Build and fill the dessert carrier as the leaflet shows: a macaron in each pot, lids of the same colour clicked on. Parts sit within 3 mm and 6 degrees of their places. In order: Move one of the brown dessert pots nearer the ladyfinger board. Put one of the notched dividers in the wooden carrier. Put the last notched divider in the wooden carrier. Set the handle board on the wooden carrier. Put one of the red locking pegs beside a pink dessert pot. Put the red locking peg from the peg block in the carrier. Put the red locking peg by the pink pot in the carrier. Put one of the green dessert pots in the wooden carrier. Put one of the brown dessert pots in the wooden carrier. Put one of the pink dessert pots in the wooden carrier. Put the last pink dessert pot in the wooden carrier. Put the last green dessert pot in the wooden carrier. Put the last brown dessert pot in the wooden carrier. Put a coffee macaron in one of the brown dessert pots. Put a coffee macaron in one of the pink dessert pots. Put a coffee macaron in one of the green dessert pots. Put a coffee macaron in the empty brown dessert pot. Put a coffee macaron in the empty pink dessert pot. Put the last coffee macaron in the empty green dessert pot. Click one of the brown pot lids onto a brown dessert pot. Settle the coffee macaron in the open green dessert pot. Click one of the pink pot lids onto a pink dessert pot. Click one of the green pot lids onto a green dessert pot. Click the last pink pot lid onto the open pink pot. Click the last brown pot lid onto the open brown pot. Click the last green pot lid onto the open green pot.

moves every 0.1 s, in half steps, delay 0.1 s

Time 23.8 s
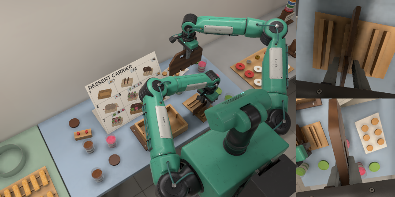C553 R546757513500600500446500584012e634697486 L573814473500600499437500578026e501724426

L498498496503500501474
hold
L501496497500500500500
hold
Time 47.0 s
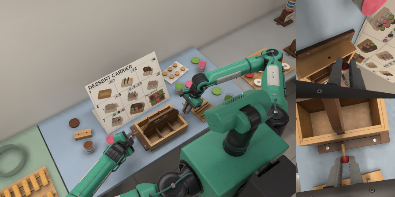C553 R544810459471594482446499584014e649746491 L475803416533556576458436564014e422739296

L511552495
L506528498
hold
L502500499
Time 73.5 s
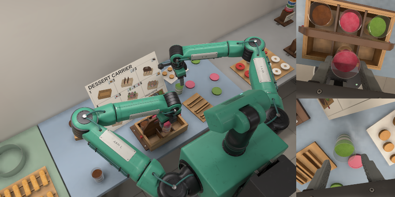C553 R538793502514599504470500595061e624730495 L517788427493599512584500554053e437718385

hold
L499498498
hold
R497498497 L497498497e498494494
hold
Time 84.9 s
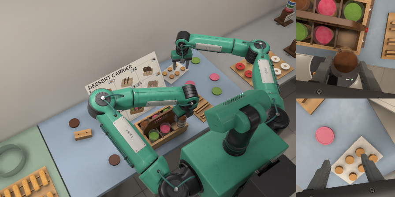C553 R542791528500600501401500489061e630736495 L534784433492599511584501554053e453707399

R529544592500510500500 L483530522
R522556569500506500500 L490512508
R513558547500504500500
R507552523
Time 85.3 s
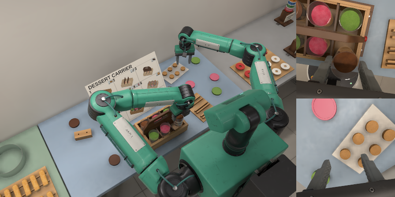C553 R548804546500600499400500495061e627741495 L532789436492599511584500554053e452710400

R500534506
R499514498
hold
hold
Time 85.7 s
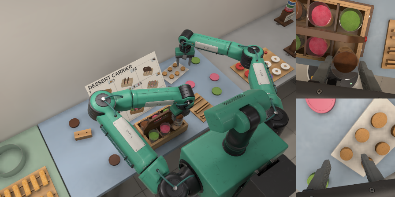C553 R548807546500600500400500495061e626744495 L532789436492599511584500554053e452710399

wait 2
R498498496
R496496495 L497498497
R495496493 L496498495
R496496495
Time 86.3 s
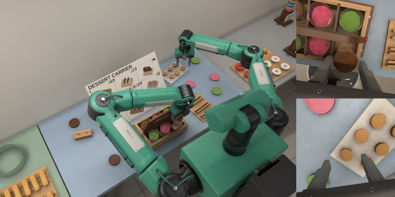C553 R547807546500600500400500495061e626744495 L531789436492599511584500554053e452710399

hold
hold
R501516497500500500481 L497512503503500501500e503502503
R501534497 L495528509503500503500
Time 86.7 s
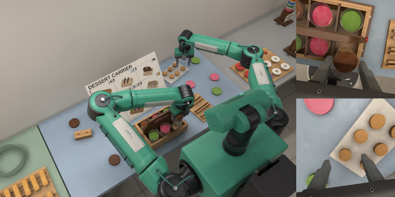C553 R547810545500600500400500495050e626744495 L531791437492599512584501554053e452710399

R501540497 L495542509
R499530498 L495550504501500502500
R499516498 L497546499
L498536496
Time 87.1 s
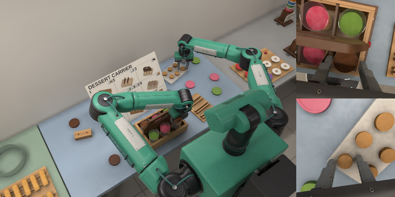C553 R547816546500600500400500495042e625748495 L530801438490599512584501554053e453716402

L499524498
L499516498
L501508497
hold
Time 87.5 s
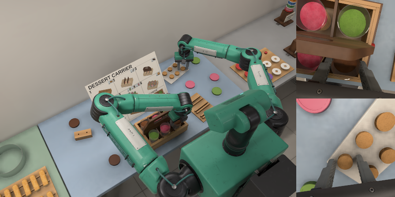C553 R547815546500600500400500495042e625747495 L530804438490599513584501554053e453718403

hold
R501498497500500500486 L500502496500500500510
L500502496500500500508
L499502498
hold
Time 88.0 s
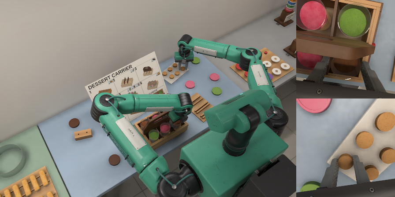C553 R547816546500600499400500495029e625748495 L530804438490599513584502554061e453718403

R498494496 L499494498
R497476493 L498476496
R498456484 L502456495
R494436459502496499500e515470500 L508440484
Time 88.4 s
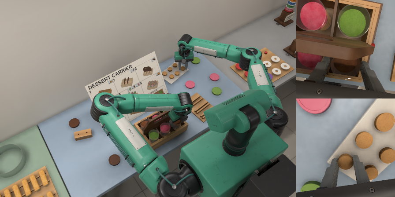C553 R547813545500600500400500495029e626746495 L530801438490599513584501554061e453716402

R490428433502494499500e522462500 L516432472e500478494
R487430410500490500500 L523428456500494500500e508454488
R483438397498488501500 L525432444499488498500e513444484
R483442390498488501500 L510444444499482498500
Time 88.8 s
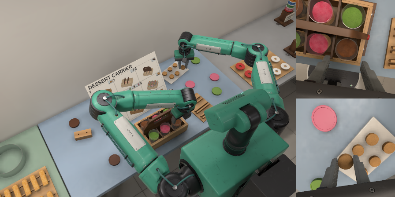C553 R545799530500600500401500489029e632739495 L534787431490599513582501557061e454706399

R482444387499486498500 L482460445497476499500
R480448383499484498500e496472500 L442478444497464497500
R481450385498484501500 L413492445497454497500
R481448385498482501500 L394504448496444495500
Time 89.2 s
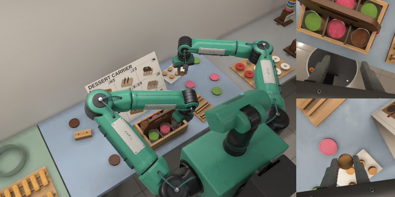C553 R541787506500600501402500479029e634733495 L527780420489599509568501573061e445702388

R483448384497482499500 L390510452498436494500e416518390
R482448387497482499500 L390514459498434494500e424520384
R481448385498482501500 L393514462498434494500e434526382
R483448386498482501500 L396516463498432496500e442532381
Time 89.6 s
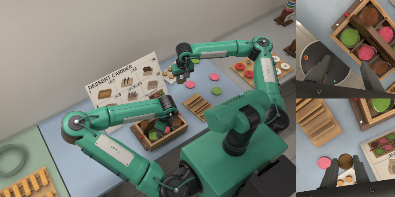C553 R537775479499600500406499465029e629728495 L501782409492600502522500598061e428707363

R483450384498482501500 L395514461500430496500e453536375
R482454387500484500500 L395514461500432496500e463536373
R484460388499486498500 L392516462500434496500e470542370
R486480402497488499500 L390520463502436495500e481548369
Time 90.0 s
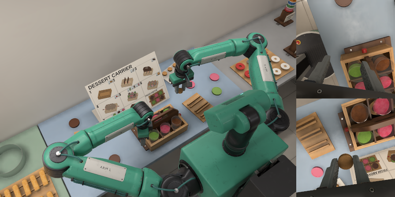C553 R534767458499600501411500455029e617721494 L481786402495600498477500597061e419715334

R487504417498490501500 L390526463503436497500e490550376
R492530434498492501500 L399540466503444497500e501546398
R497556450498492501500 L412554471502452499500
R499584470498494501500 L435568479502464499500
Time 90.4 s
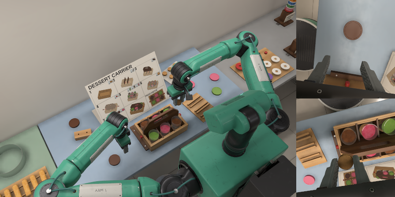C553 R531770441499600500414499449029e608722493 L458793394500600499437500578061e419725311

R499600483498494501500e482550503 L458576487502476499500
R503600492e491554504 L478566494501490502500
R503586497e492550501 L492550497
R504562498 L499526498501500502500
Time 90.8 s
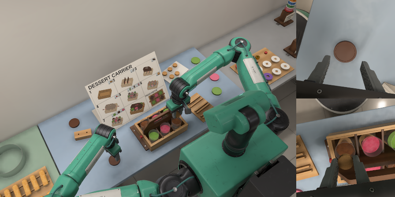C553 R530791438500600499416499446029e605733494 L450808392500600500426500567061e419731308

R502538499
R503518501
hold
hold
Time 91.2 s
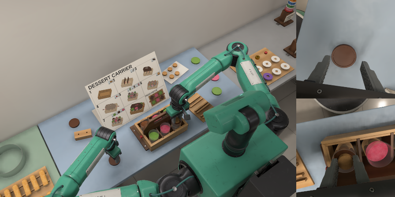C553 R530798438499600499416499446029e605737494 L450810392500600500426500567061e419731307

hold
hold
R504498498
R506498500 L505498502
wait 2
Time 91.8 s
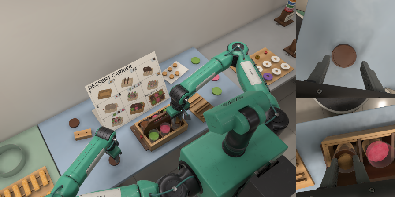C553 R531798438499600499416499446029e605737494 L450810392500600500426500567061e418731308

hold
R501498502503500501500
R499498503504500500500
hold
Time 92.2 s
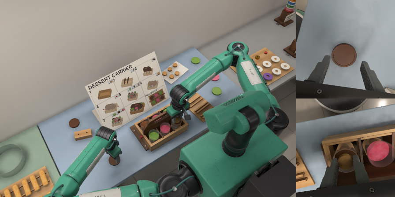C553 R530798439499600501416500446029e605736494 L450810392500600500426500567061e418731308

hold
hold
R504500498500500500513
hold
hold
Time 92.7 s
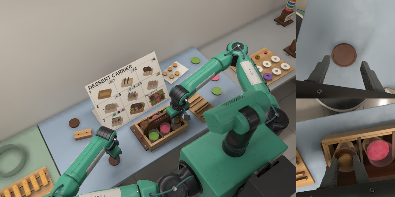C553 R531798439499600501416500446042e605736494 L450810392500600500426500567061e418731308

R503498501
R502486499
R504464498
R506436493
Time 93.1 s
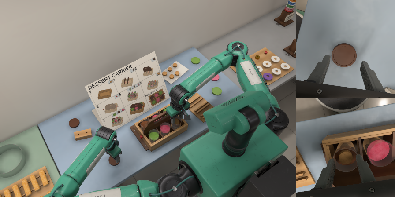C553 R530796439499600501416500446042e605734494 L450810392500600500426500567061e418731308

R511410485500502500500
R515404483500504500500
R518416491500508500500
R516440513500512500500
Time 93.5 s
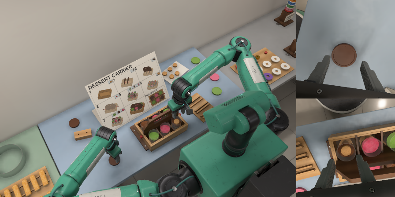C553 R533776436499600501414500448042e606724493 L450810392500600500426500567061e418731308

R514464540500514500500e538480502
R511490569500518500500e550498505
R508514594500524500500e559514508
R509532611500530500500
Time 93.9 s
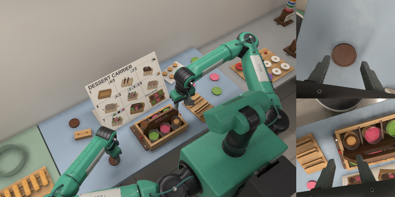C553 R535772447499600501409500458042e616723494 L450810392500600500426500567061e418731308

R507540618500536500500
R506544621500540500500
R506546619500540500500
R506546621502540499500
